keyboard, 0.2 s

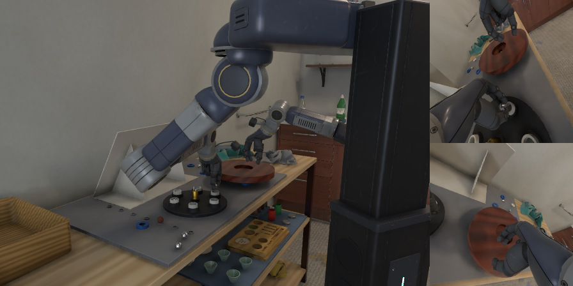R 160 321 1226, -1 100 0, -55 -1 84, 37, tips 15 21 124, 24 73 125, 6 73 125, -10 40 66, -21 39 59. L 3 383 1093, 0 100 0, -21 0 -98, 13, tips 15 -32 124, 23 -59 125, 6 -60 125, -10 -43 56, -22 -42 51. Base. Camera 455, 0 20 98, 100 -1 0

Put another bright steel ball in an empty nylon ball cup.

L> f2 x13 thumb 0 4 2 index 1 -2 1 ring 1 -2 0
